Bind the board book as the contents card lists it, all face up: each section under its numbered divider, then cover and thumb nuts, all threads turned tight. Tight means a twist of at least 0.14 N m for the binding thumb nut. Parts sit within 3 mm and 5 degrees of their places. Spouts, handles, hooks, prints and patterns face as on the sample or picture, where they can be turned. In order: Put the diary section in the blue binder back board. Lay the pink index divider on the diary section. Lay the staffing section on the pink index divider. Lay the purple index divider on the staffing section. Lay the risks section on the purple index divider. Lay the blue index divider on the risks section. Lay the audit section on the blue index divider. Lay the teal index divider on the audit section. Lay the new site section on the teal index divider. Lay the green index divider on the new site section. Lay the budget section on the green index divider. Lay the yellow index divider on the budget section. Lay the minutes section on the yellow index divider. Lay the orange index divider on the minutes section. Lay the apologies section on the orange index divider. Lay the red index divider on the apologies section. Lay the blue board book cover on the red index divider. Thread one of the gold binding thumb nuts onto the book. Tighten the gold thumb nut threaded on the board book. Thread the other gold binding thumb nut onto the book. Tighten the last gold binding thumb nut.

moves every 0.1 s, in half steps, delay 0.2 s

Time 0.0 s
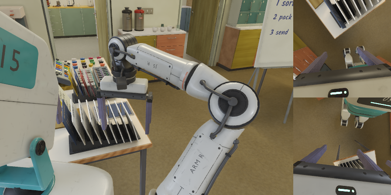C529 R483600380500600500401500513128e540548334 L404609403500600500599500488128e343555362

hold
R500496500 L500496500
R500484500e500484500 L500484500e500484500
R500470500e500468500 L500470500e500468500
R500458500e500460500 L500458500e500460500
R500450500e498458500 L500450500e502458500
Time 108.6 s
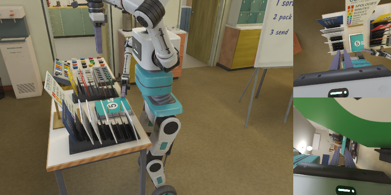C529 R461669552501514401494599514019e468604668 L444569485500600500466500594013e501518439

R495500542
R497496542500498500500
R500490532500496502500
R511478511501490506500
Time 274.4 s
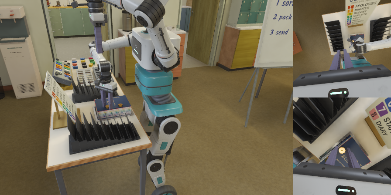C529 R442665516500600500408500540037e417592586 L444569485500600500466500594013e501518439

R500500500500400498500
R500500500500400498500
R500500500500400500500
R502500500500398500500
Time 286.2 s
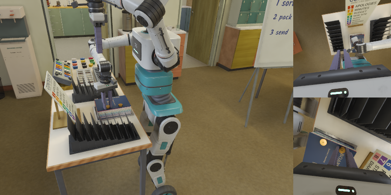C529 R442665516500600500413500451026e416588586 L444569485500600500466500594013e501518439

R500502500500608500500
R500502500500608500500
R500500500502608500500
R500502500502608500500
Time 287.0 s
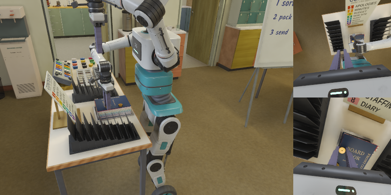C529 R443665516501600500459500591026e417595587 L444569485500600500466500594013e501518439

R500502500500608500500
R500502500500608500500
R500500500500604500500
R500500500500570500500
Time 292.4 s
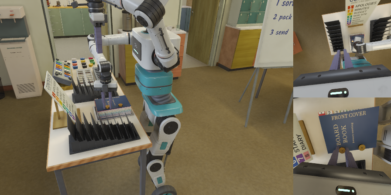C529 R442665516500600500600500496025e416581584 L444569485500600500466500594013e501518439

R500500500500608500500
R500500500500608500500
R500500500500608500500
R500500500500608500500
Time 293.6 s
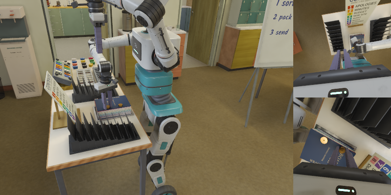C529 R442665516500600500419500442025e416588585 L444569485500600500466500594013e501518439

R500500500500608500500
R500500500500608500500
R500500500500608500500
R500500500500608500500
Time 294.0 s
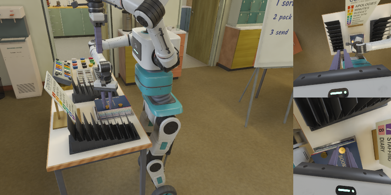C529 R442665516500600500402500520025e416590586 L444569485500600500466500594013e501518439

R500500500500608500500
R500500500500608500500
R500500500500606500500
R500500500500606500500
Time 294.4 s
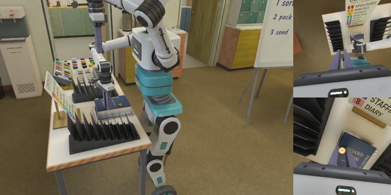C529 R443665516500600500441500580025e417594586 L444569485500600500466500594013e501518439

R500500500500608500500
R500500500500608500500
R500500500500608500500
R500500500500604500500
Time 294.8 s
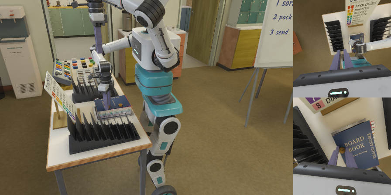C529 R443665516500600500529500596025e418598587 L444569485500600500466500594013e501518439

R500500500502570500500
R500500500502528500500
hold
hold
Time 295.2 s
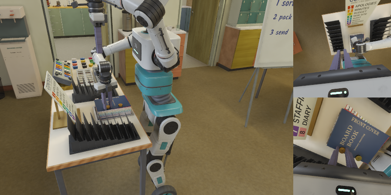C529 R442665516500600500579500561025e419602587 L444569485500600500466500594013e501518439

R500500500500500500511
hold
hold
hold
R500500500500482500500
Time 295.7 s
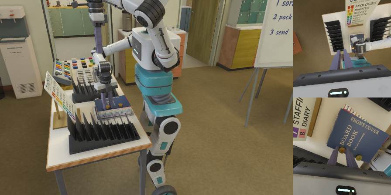C529 R442665516500600500580500560037e419603587 L444569485500600500466500594013e501518439

R500500500500440500500
R500500500500406500500
R500500500500394498500
R500500500500392498500
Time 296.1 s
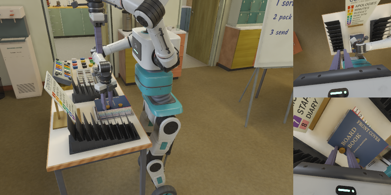C529 R442665516500600500558500582036e419601587 L444569485500600500466500594013e501518439

R500500500498392500500
R500500500498392500500
R500498500500394500500
R500500500500394500500
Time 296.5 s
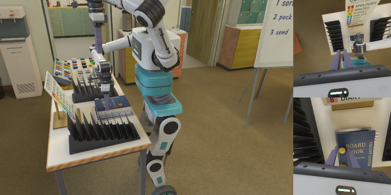C529 R443665516500600500479500598036e418597587 L444569485500600500466500594013e501518439

R500500500500392500500
R500500502500392500500
R500500500500392498500
R500500500500392498500
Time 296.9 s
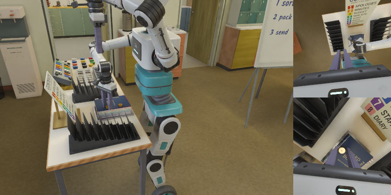C529 R442665516500600500414499551036e417593586 L444569485500600500466500594013e501518439

R500500500500392500500
R500498500500392500500
R500500500500394500500
R500500498500394498500
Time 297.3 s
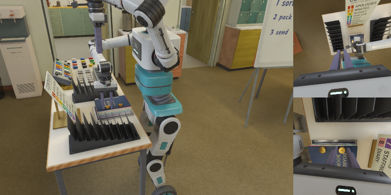C529 R442665516500600500405500470036e416589585 L444569485500600500466500594013e501518439

R500500498500392498500
R500500500500392500500
R502500502500392500500
R500500500500392500500
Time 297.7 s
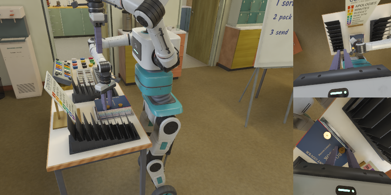C529 R442665516500600501448501415036e416586585 L444569485500600500466500594013e501518439

R500500500500392500500
R500500500500394498500
R500500500500394498500
R500500500500392500500
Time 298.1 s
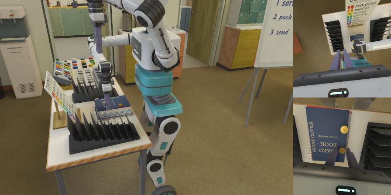C529 R443665516500600500538500407036e416584584 L444569485500600500466500594013e501518439

R500500500500392500500
R500500500500392500500
R500500500500392500500e500486496
R500500500500410500500
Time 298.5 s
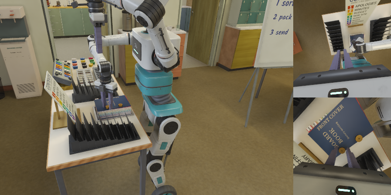C529 R442665516500600500594500465036e416582584 L444569485500600500466500594013e501518439

R498500500500452500500
R500500500
hold
hold
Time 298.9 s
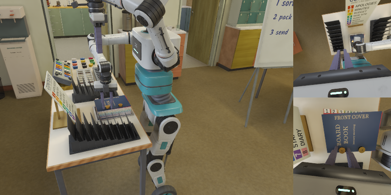C529 R442665516500600500599500516036e416580583 L444569485500600500466500594013e501518439

R500500500500500500464
hold
hold
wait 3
R500500500500518500500
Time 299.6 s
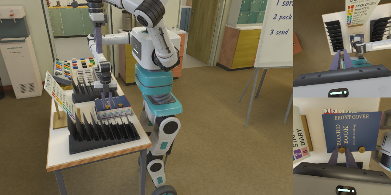C529 R442665516500600500599500517027e416580583 L444569485500600500466500594013e501518439

R500500500500560500500
R500500500500594500500
R500500500500606500500
R500500500500608500500
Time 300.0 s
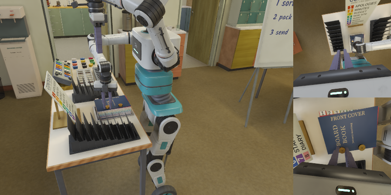C529 R442665516500600500600500496024e416580583 L444569485500600500466500594013e501518439

R500500500500608500500
R500500500500608500500
R500500500500606500500
R500500500500606500500
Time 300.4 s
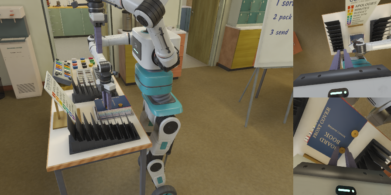C529 R442665516500600500565500424024e416582584 L444569485500600500466500594013e501518439

R500500500500608500500e500502500
R500500500500608500500
R500500500502608500500
R500500500502608500500
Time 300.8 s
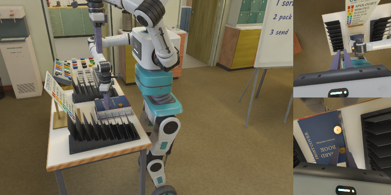C529 R442665516500600500488500401024e416584585 L444569485500600500466500594013e501518439

R500500500500608500500
R500500500500608500500
R500500500500608500500
R500500500500608500500
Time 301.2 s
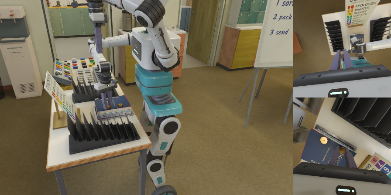C529 R442665516500600500419500442024e416587585 L444569485500600500466500594013e501518439

R500500500500608500500
R500500500500606500500
R500500500502606500500
R500500500502608500500
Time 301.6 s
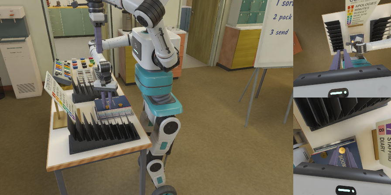C529 R442665516500600500402500521024e416590586 L444569485500600500466500594013e501518439

R500500500500608500500
R500500500500608500500
R500500500500608500500
R500500500500608500500
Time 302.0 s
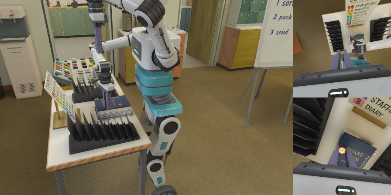C529 R442665516500600500449500586024e417594587 L444569485500600500466500594013e501518439

R500500500502608500500
R500500500502608500500
R500500500500608500500
R500500500500590500500
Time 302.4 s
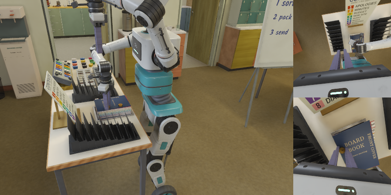C529 R442665516500600500529500596024e418599587 L444569485500600500466500594013e501518439

R500500500502548500500
hold
hold
R500500500500500500512
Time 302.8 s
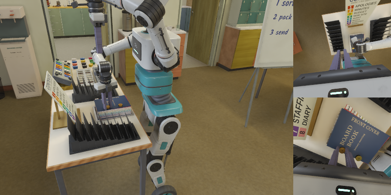C529 R442666516500600500578500562024e419602587 L444569485500600500466500594013e501518439

hold
hold
hold
R500500500500496500500
R500500500500462500500
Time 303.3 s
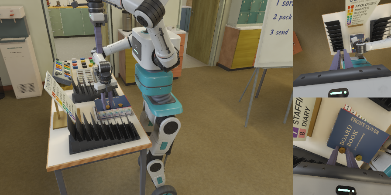C529 R442666516500600500580500560036e419603587 L444569485500600500466500594013e501518439

R500500500500420500500
R500500500500398500500
R500500502500392500500
R500500500500392500500
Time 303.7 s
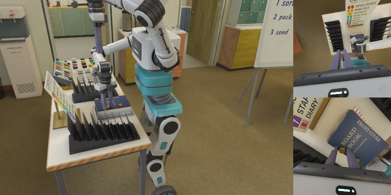C529 R442666516500600500558500582036e419601587 L444569485500600500466500594013e501518439

R500500500500392500500
R500500498500392498500
R500500500500394498500
R500500500500394500500
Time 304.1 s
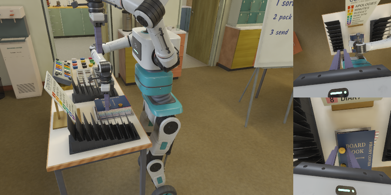C529 R442666516500600500479500598036e418596586 L444569485500600500466500594013e501518439

R500500500498392500500
R500500500498392498500
R500498502500392500500
R500500500500392500500
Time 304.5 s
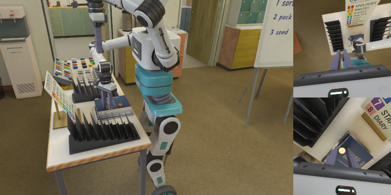C529 R442666516500600501419499559036e417592586 L444569485500600500466500594013e501518439

R500500498500394500500
R500500500500394500500
R502500500500392500500
R500500500500392500500
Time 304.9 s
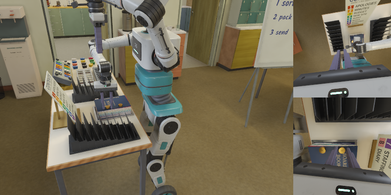C529 R442666516500600500404500471036e416589585 L444569485500600500466500594013e501518439

R500500500500392500500
R500500500500392498500
R500498500500392498500
R500500500500394500500
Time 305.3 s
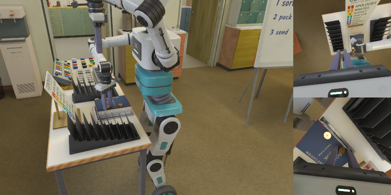C529 R442666516500600500457500410036e416586585 L444569485500600500466500594013e501518439

R500500500500394500500
R500500500500392500500
R500500500500392500500
R500500500500392500500
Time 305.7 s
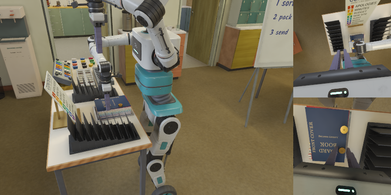C529 R443666516500600500537500407036e416583584 L444569485500600500466500594013e501518439

R500500500500392500500
R500500500500394500500
R500500500500396500500
R500500500500430500500
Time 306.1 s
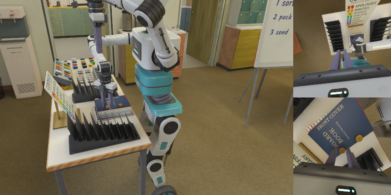C529 R442666516500600500594500465036e416581584 L444569485500600500466500594013e501518439

R500500500500474500500
hold
R500500500500500500500
hold
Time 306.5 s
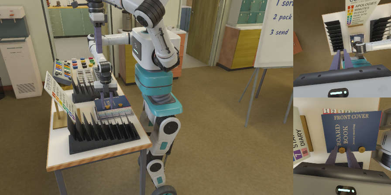C529 R443666516500600500599500516036e416580584 L444569485500600500466500594013e501518439

R500500500500500500464
hold
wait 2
R500500500500504500500
R500500500500534500500
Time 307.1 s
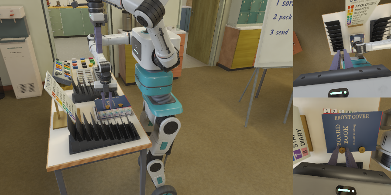C529 R442666516500600500599500517026e416580584 L444569485500600500466500594013e501518439

R500500500500574500500e500500500
R500500500500596500500
R500500500500600500500
R500500500500602500500
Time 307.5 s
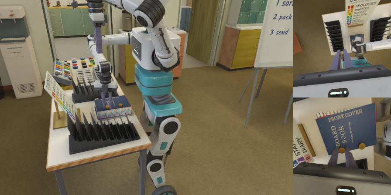C529 R442666516500600500599500488026e416580584 L444569485500600500466500594013e501518439

R500500500500602500500
R500500500500600500500
R500500500500600500500
R500500500500600500500
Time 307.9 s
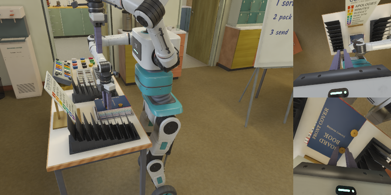C529 R442666516500600500562500422026e416582584 L444569485500600500466500594013e501518439

R500500500500600500500
R500500500500602500500
R500500500502602500500
R500500500502600500500
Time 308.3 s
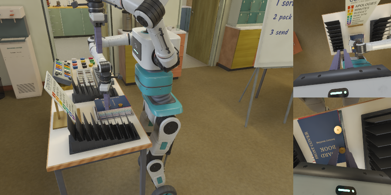C529 R442666516500600500490500400026e416584585 L444569485500600500466500594013e501518439

R500500500500600500500
R500500500500602500500
R500500500500600500500
R500500500500600500500e502508500
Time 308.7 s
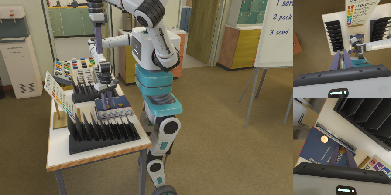C529 R442666516500600500423500436026e416587585 L444569485500600500466500594013e501518439

R500500500500602500500
R500500500500602500500
R500500500500602500500
R500500500500602500500
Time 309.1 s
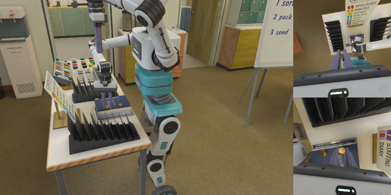C529 R442666516500600500400500508024e416590586 L444569485500600500466500594013e501518439

R500500500500600500500
R500500500500568500500
R500500500500526500500
hold
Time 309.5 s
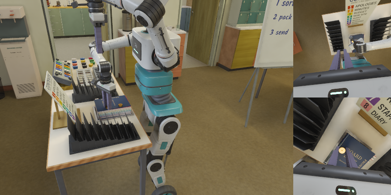C529 R442666516500600500427500568026e417593586 L444569485500600500466500594013e501518439

hold
R500500500500526500500
R500500500500552500500
R500500500500562500500
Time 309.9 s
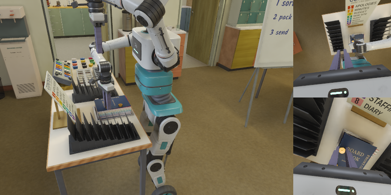C529 R442666516500600500443500582024e417594587 L444569485500600500466500594013e501518439

R500500500502562500500
R500500500502562500500
R500500500500560500500
R500500500500560500500
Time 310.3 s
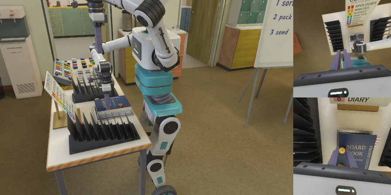C529 R443666516500600500475500597026e418596587 L444569485500600500466500594013e501518439

R500500500500556500500
R500502500500534500500
hold
hold
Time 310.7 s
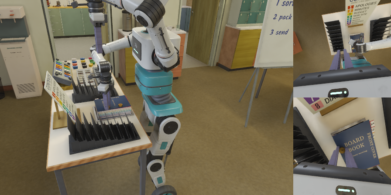C529 R443665516501600500521500598025e418599587 L444569485500600500466500594013e501518439

R498502500500504500513
hold
hold
hold
